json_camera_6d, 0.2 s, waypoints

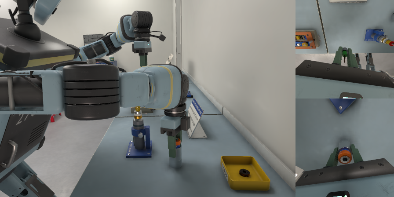R 87 164 688, 4 97 24, 48 -23 85, 38. L -17 -129 961, 4 97 24, -28 25 -93, 16. Base. Camera 386, -4 -97 -25
{"right": {"position": [0.087, 0.164, 0.688], "rotation": [-0.876, -0.078, 0.475, 0.480, -0.232, 0.846], "gripper": 0.038}, "left": {"position": [-0.017, -0.129, 0.961], "rotation": [0.960, 0.033, -0.278, -0.278, 0.246, -0.929], "gripper": 0.016}, "base": [0.000, 0.000, 0.000]}

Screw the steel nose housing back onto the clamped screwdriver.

{"right": {"position": [0.088, 0.164, 0.688], "rotation": [-0.876, -0.077, 0.475, 0.480, -0.232, 0.846], "gripper": 0.000}, "left": {"position": [-0.017, -0.129, 0.961], "rotation": [0.960, 0.033, -0.278, -0.278, 0.245, -0.929], "gripper": 0.000}, "base": [0.000, 0.000, 0.000]}
